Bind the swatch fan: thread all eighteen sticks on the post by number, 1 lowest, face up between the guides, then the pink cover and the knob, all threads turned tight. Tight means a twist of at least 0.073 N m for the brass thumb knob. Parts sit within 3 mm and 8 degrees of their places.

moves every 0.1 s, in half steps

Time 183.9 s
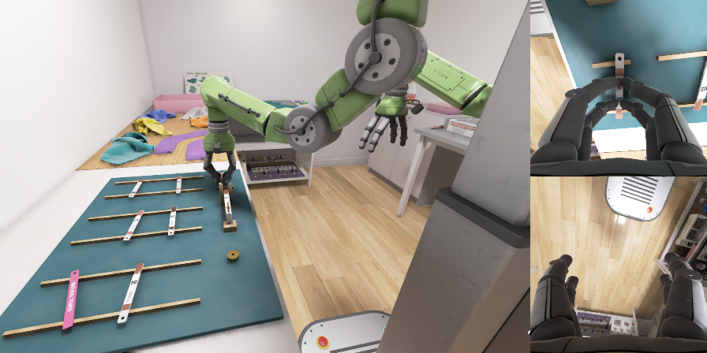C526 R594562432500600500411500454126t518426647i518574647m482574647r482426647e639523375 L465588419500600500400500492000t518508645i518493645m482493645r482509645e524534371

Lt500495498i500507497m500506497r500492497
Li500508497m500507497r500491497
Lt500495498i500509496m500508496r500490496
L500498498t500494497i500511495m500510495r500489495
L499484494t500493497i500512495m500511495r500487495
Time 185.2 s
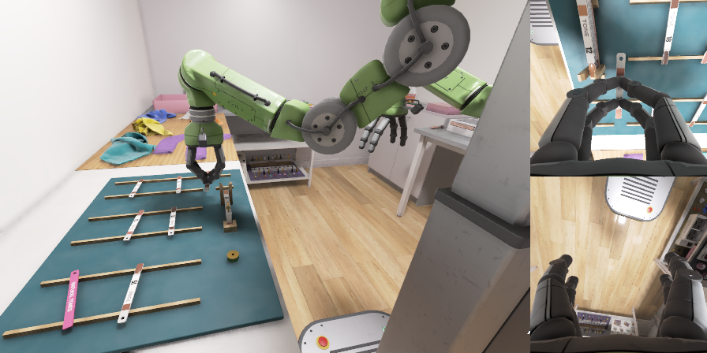C526 R594562432500600500411500454126t518426647i518574647m482574647r482426647e639523375 L462572388500600501401500483000t518507645i518494645m482494645r482509646e532530361

L570470423498492498500
L562488442498494498500
L544506462
L524514480498498498500
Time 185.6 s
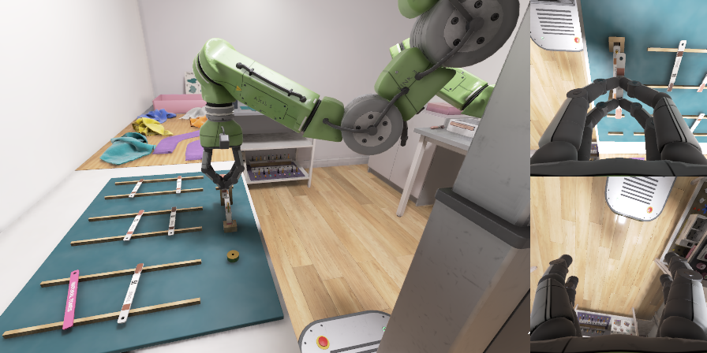C526 R594561432500600500411500454126t518426647i518574647m482574647r482426647e639523375 L475569376500600501402500479000t518507645i518494645m482494645r482509646e546528356

L507512495
L500508500
L500506500
L502504498
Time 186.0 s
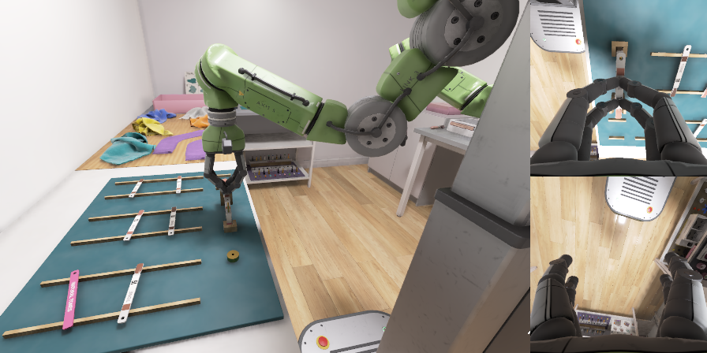C526 R594562432500600500411500454126t518426647i518574647m482574647r482426647e639523375 L476571375501600500402501478000t518507645i518494645m482494645r482509646e547529356

L502502498
hold
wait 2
L502500500
hold
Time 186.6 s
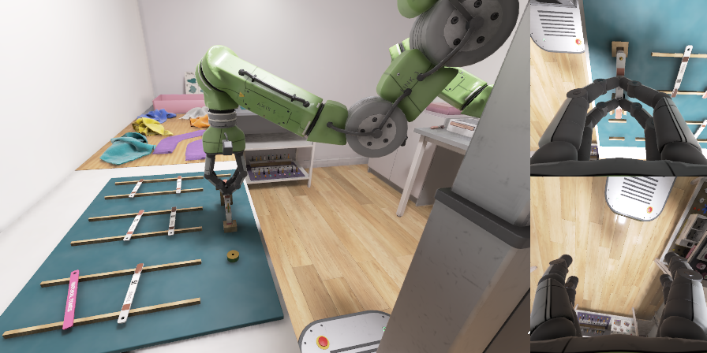C526 R594562432500600500411500454126t518426647i518574647m482574647r482426647e639523375 L476572375501600500402501478000t518507645i518494645m482494645r482509646e547529356

L500502500
L500502502
L500502500
L502504500
